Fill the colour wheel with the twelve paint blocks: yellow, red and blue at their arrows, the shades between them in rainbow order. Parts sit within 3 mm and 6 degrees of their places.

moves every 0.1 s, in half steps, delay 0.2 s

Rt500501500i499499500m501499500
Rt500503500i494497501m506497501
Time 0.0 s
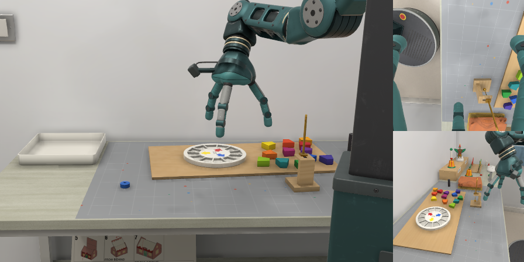C516 R519572518500600500538500593148t500416653i573542653m427542653e559509478

Rt500507501i482490505m518490505
Rt500508502i482490505m518490505
Rt500508502i482490504m518490504
Rt500507501i482490502m518490502
Rt500506500i482490500m518490500
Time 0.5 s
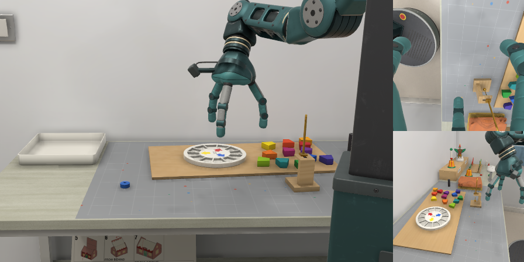C516 R519572518500600500538500593126t500422654i559534657m441534657e559509478

Rt500506500i482490499m518490499
Rt500507500i482490498m518490498
Rt500509499i484491497m516491497
Rt500510498i486492497m514492497
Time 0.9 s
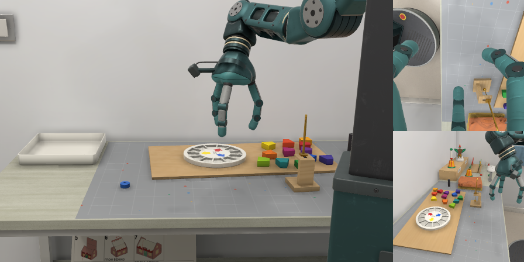C516 R519572518500600500538500593088t500431655i538522658m462522658e559509478

Rt500510498i487492497m513492497
Ri488493498m512493498
Ri491495498m509495498
B505500504
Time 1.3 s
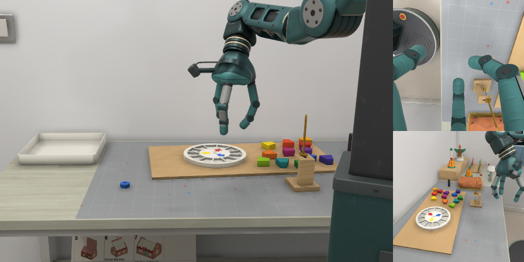C516 R519572518500600500538500593052t500443653i520511655m480511655e559509478

B517500513
B534501526
R502502507 B548502537
B555502543
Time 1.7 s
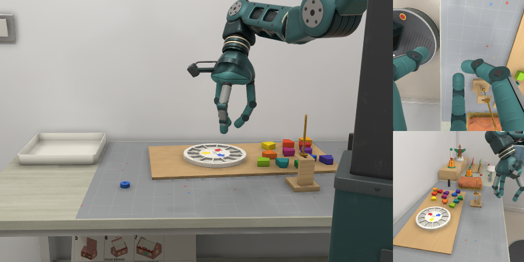C516 R518571519500600501537499593037t500446652i512507653m488507653e559509480

B555502541
R499502501 B549502536
B536501527
B518500514
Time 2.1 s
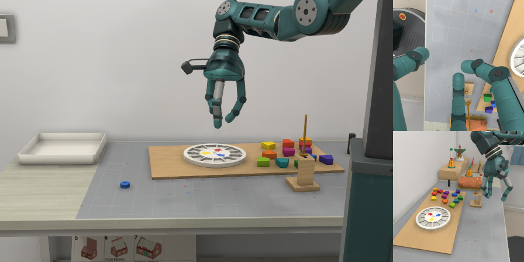C516 R514572532500600500526500597037t500446652i511507653m489507653e558509497

R500496492 B509500506
B513500507
B526501515
B540501522
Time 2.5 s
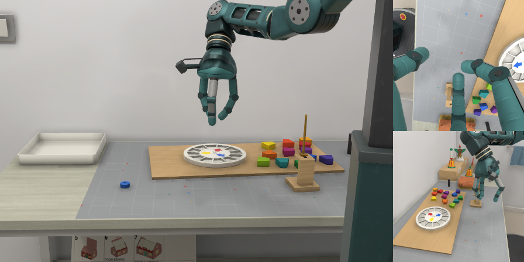C516 R510572538500600500521500598037t500446652i511507653m489507653e557509505

R500506514 B551501527
B560502530
B565502536
B567502536
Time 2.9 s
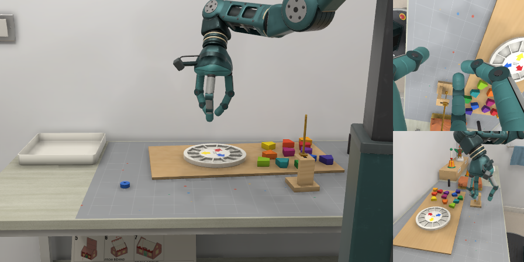C516 R508571547500600501515499599037t500446652i511507653m489507653e557509517

B566502535
B563502535
B556502531
B547502525
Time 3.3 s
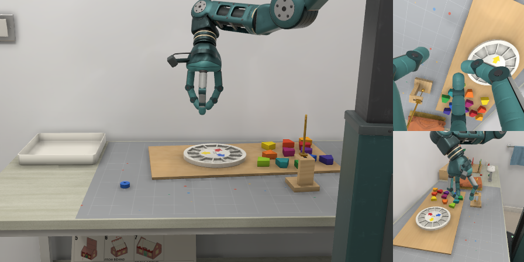C516 R502572565500600500505500600037t500446652i511507653m489507653e553509540

B536501518
B523501511
R503496491
hold
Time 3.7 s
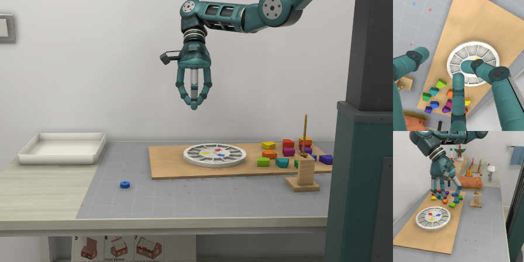C516 R496572578500600500497500600037t500446652i511507653m489507653e549509557

hold
hold
hold
hold
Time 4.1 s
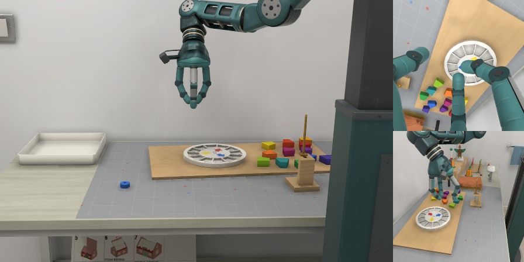C516 R496572579500600500497500600037t500446652i511507653m489507653e549509559

hold
hold
hold
R503502506500506500500 B500500500
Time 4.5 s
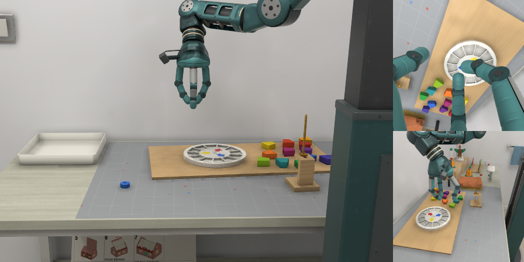C516 R495572579500600500497500600037t500446652i511507653m489507653e549509559

R512506517500512500500
R540516539500524500500
R571526558500536500500
R596532571500544500500
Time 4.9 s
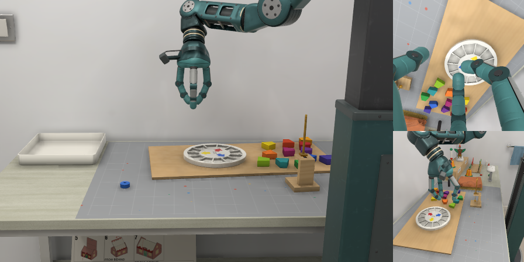C516 R496572580500600500500500600037t500446652i511507653m489507653e550509559

R608532575500548500500
R613534576500550500500
R611536578500550500500
R610536579501550499500
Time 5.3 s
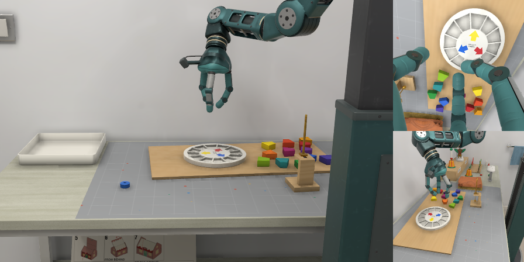C516 R514578594500600500529500596037t500446652i511507653m489507653e563516562

R610536579501550499500
R610536579501550499500
R608536578501550499500
R603532575501546499500
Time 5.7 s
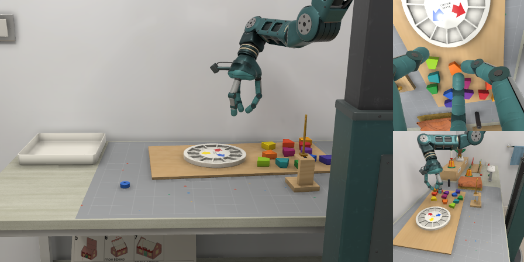C516 R537586610500600500561501579037t500446652i511507653m489507653e577519565

R590528565501540499500
R561520546503528500500
R533512526501516499500
R511504508500506500500
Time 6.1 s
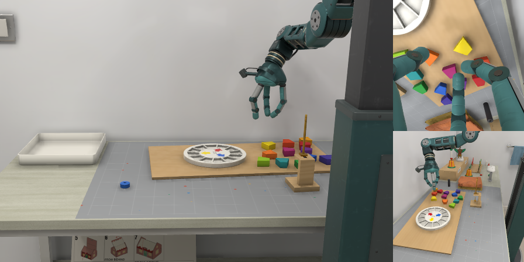C516 R558592625500600499583500555037t500446652i511507653m489507653e586516573

hold
hold
R499500501501500499500
hold
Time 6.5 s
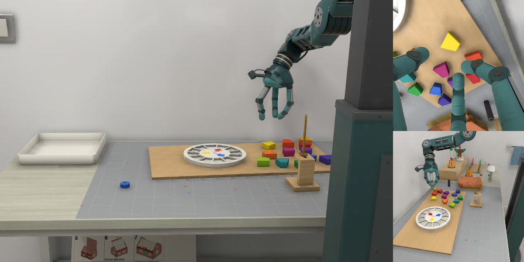C516 R562594628500600500587501549037t500446652i511507653m489507653e588515575

R500500500
hold
hold
hold
R500510500e500510500
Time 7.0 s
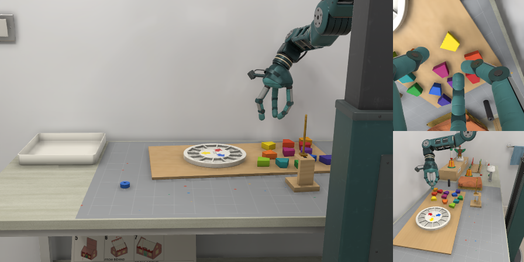C516 R562594628500600500587500549037t500446652i511507653m489507653e588515575

R500526500e500526500
R500542500e501540501
R499550501e500542503
R499554501e500540506
R500548500e500542503
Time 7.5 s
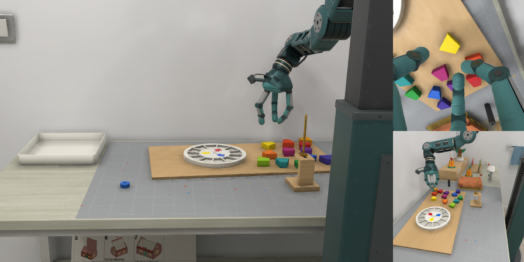C516 R562599628500600500587500549037t500446652i511507653m489507653e588519575

R500536500e501546496
R501522499e501542493
hold
R500500500
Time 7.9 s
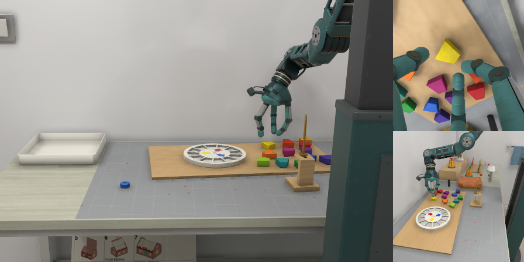C516 R562609628500600500587500549037t500446652i511507653m489507653e588528575

hold
hold
R500504500
R504520501
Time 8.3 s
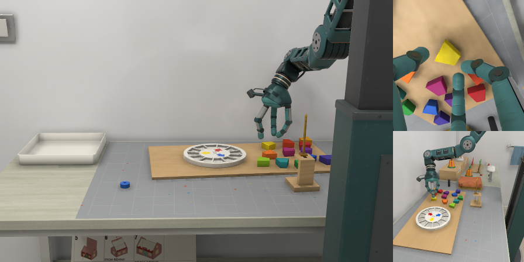C516 R562610628500600500587500549037t500446652i511507653m489507653e588531575

R506534503
R506536503
R503526500
R501514501
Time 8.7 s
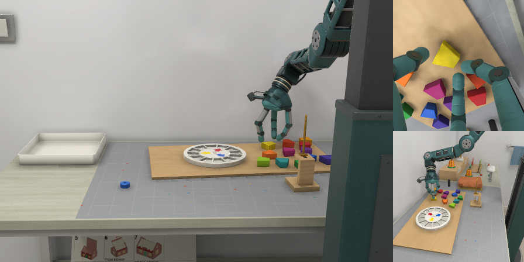C516 R563613628500600500587500549037t500446652i511507653m489507653e588529577

hold
R500500500
hold
hold
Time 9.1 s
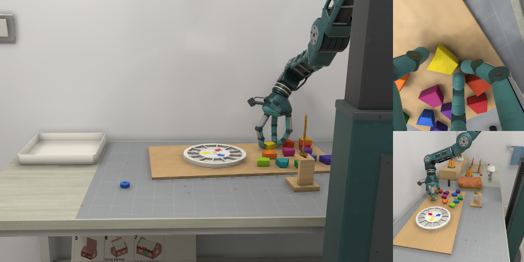C516 R563617629500600500587500549037t500446652i511507653m489507653e587527580

Rt500511500i496498500m504498500
hold
Rt500511500
Rt500507500
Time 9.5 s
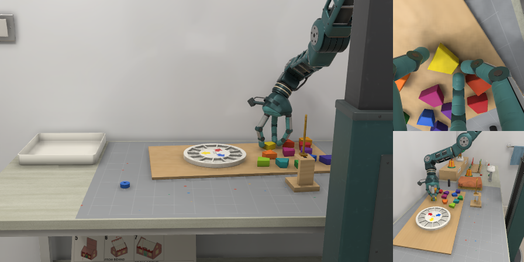C516 R563617628500600500587500549034t500449653i511506653m489506653e587527580

Rt500510500i498499499m502499499
Rt500511499i496498498m504498498
Rt500513497i495497497m505497497
Rt500514497i494497496m506497496
Ri493496496m507496496
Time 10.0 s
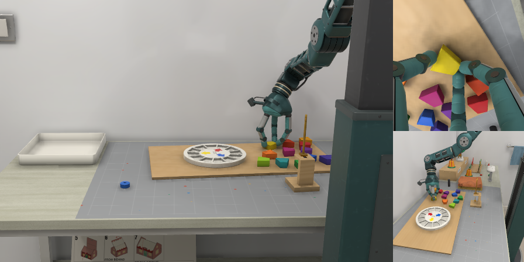C516 R563617628500600500587500549025t500458654i509505653m491505653e587527580

Ri493496496m507496496
hold
hold
R500480500
R500460500
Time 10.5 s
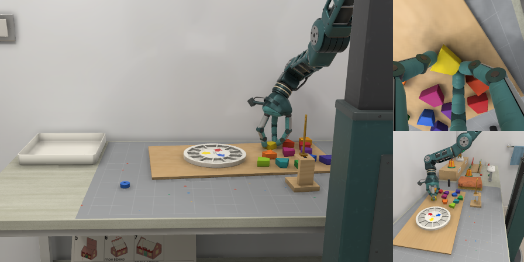C516 R563617628500600500587500549024t500458653i508505653m492505653e587527580

R500448500
R497450497
R486466492499504501500
R466482486499506501500
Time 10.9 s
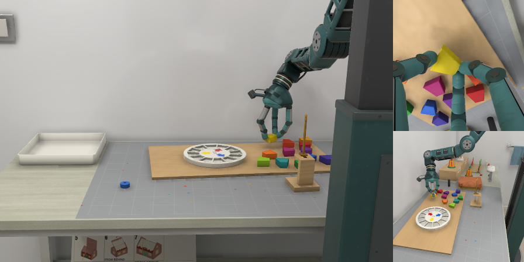C516 R563609628500600500587500549024t500458653i508505653m492505653e588531575

R435494473500510500500
R406496462500516500500
R389500450500520500500
R383500448500520500500
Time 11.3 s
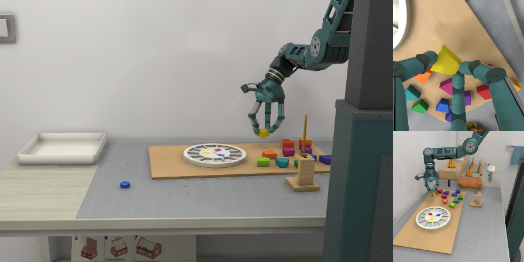C516 R554605624500600500590500544024t500458653i508505653m492505653e586533570

R383500448500520500500
R385500449500520503500
R383500451500520503500
R386502451501520501500
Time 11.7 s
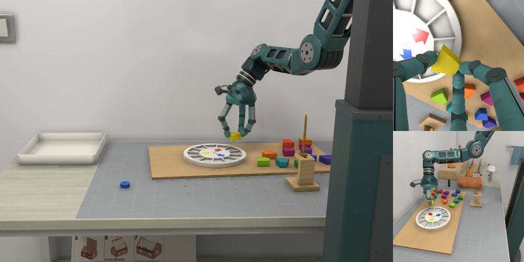C516 R530605614501600500595499530024t500458653i508505653m492505653e578536562

R392506453501518501500
R405512457499516501500
R435512473499512501500
R464510485
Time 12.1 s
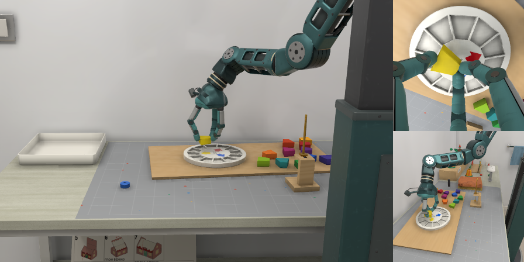C516 R507606604500600500599500517024t500458653i508505653m492505653e568535559

R489506494501502501500
hold
R501500499
R500500500
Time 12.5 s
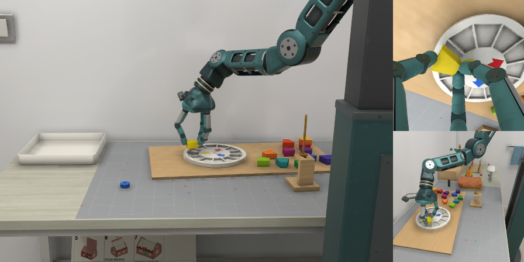C516 R500608601500600500599500513024t500458653i508505653m492505653e563533559

hold
hold
R504502501499500501500
R507506501499500504500
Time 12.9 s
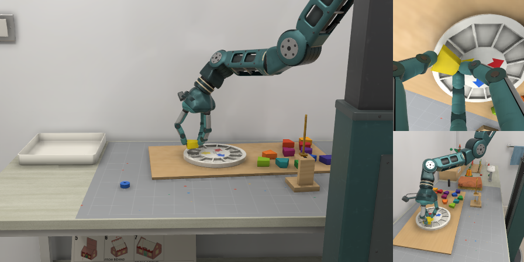C516 R500608601500600500599500513024t500458653i508505653m492505653e563533558

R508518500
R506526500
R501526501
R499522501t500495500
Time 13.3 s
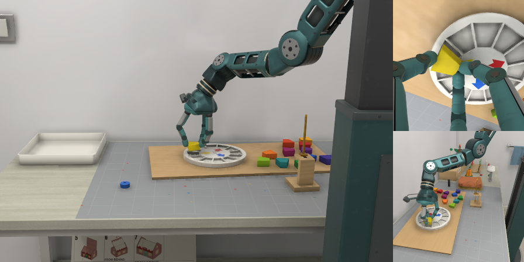C516 R501611601498600499599502513022t500459653i507504652m493504652e564533558

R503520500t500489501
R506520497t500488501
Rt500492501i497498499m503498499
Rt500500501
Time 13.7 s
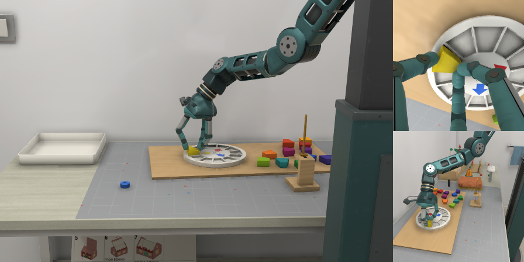C516 R501613602497600500599503513020t500458653i506503651m494503651e562532560

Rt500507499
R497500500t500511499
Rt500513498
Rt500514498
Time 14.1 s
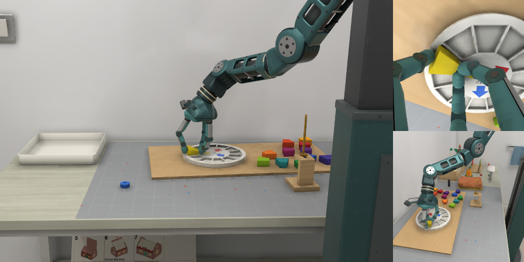C516 R501615601498600499599502513024t500455653i507504652m493504652e562532560

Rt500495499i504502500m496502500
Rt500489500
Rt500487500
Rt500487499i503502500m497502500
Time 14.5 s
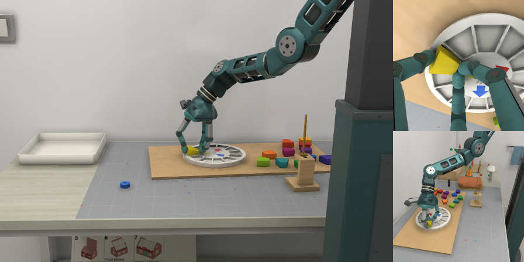C516 R501615601498600500599502513027t500453653i508505652m492505652e562532560

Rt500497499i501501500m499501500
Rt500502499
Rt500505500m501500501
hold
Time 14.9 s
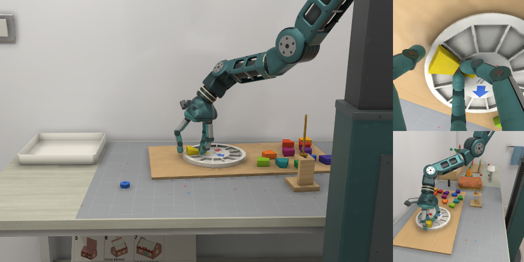C516 R501615601498600500599502513039t500442652i511506652m489506652e562532560

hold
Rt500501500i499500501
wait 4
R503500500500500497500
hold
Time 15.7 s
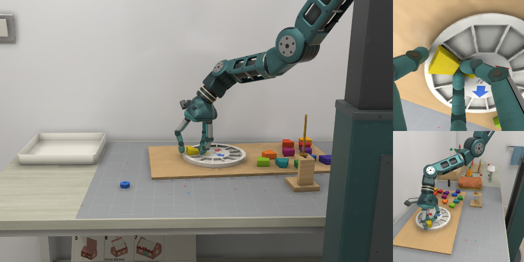C516 R501615601498600500599502513036t500446652i510506653m490506653e562532560

hold
R500500500
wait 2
Rt500511500i497498500m503498500
hold
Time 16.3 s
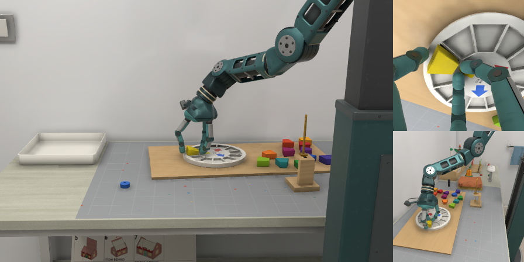C516 R501615601499600500599501513036t500446652i510506653m490506653e562531560

Rt500511500
Rt500510499i498499499
Rt500511499i497498498m503498498
Rt500511499i496498498m504498498
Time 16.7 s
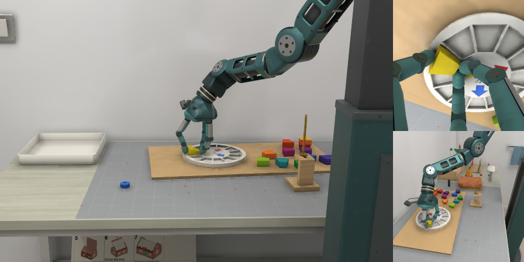C516 R501615601499600500599501513026t500455653i508505653m491505653e562531560

Rt500512498i495497497m505497497
Rt500514497i494496497m506497497
Ri493496496m507496496
Ri493496497
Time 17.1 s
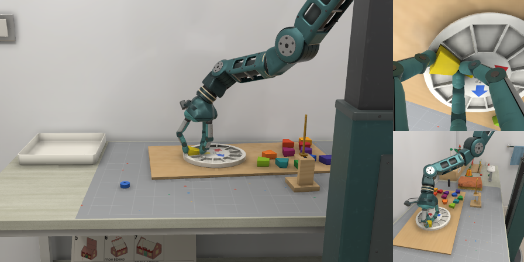C516 R501615601499600500599501513025t500457653i508505653m492505653e562531560

hold
hold
R500496500501500499500
R500490500
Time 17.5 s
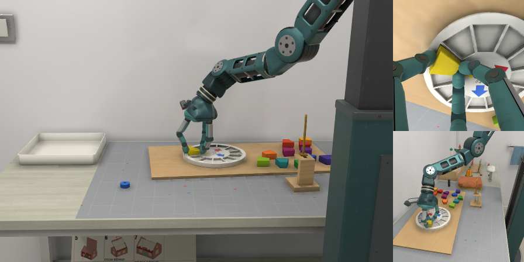C516 R501615601499600500599501513024t500457653i508504653m492505653e562531560

R500490500
R500492500
R500494500
hold
